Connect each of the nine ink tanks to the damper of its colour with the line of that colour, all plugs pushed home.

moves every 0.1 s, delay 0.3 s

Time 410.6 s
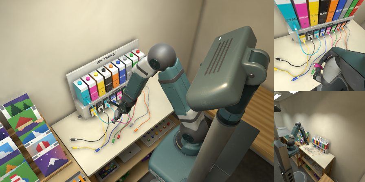C547 R467756432454579461519552583002t518534606i518556608m506545562e520621405

R488499523495515499500t499503498i502490494
R487499525496515499500t499505497i503489493
R486499526496515499500t499506496i503488492
R484499527496515499500t500507496i503487492
R482501527496514499500t500509495i503486491
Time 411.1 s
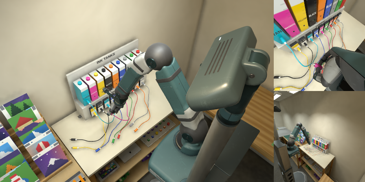C547 R461755443444576468542560568002t518534606i518556608m506545562e517624409

R481504526497512499500
R483508523498508499500
R487510518499506500500
R490510513500504500500
R493508509500502500500t500508496i502488492
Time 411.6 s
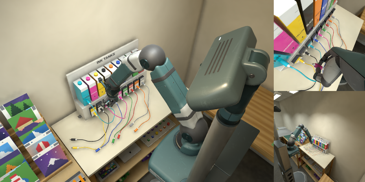C547 R452755457439575477558563551002t517534606i519555608m506545562e512631416

R497505505t500504498i502491495
Rt499502498i501492495
Rt500502498
hold
hold
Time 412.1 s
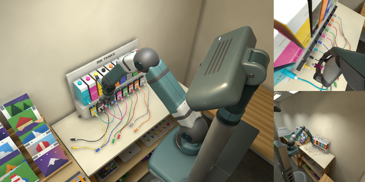C547 R446760465437575480563564544002t517534607i520555608m506545562e508637421

hold
R497499503499504500500
R494500505499509501500
R494501506499510501500
R494500508499509501500
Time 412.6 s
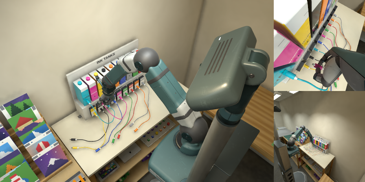C547 R446760465437575480562564545002t517533607i519555608m506545562e508637421

R491501511499506501500
R488501513
R489501513500500500500
R491501511
R493500508
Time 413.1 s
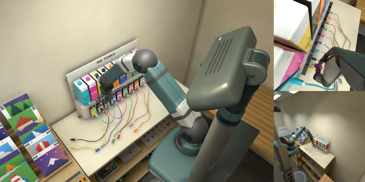C547 R443760469433574489567566533002t517533607i519555608m506545562e506640422

R495500506
R497499504
R499498502
R499496501t500504497
R499495501t500505496i502491494
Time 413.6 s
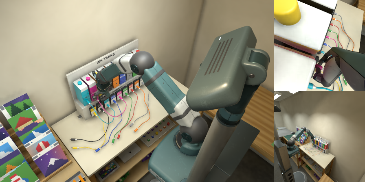C547 R438761475434574489567566533002t517533607i519555608m506545562e504644424

R499495501t500506496i502490494
R499496502t501507495i503488493
Rt501508495i503487492
R499498501t501510494i503486491
hold
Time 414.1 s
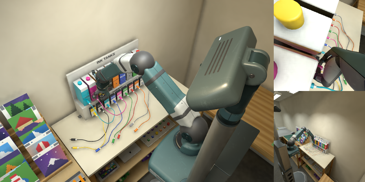C547 R438760475434574489568566533002t517534607i519555608m506545562e504644424

hold
R499499501t502516490i504481486m500500501
R498500501t503523484i506476480
R498501501
R498501502t504525483i506474479
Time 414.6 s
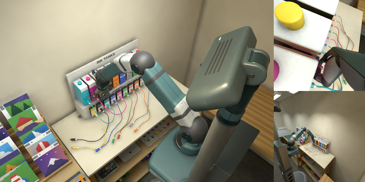C547 R438759475434574489568566533002t517534606i519555608m506545562e504644424

R498501503502499502500
R498501504503499503500
R497500504504498504500
R495499504504498504500
R495498504503499503500
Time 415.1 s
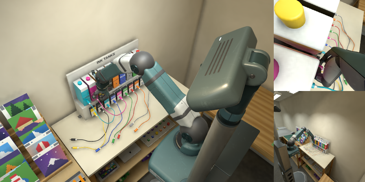C547 R437760475433573489567566534000t516535606i519555608m506545563e504644424

R496498504503499503500
R496498504
hold
R496497504501499501500
hold
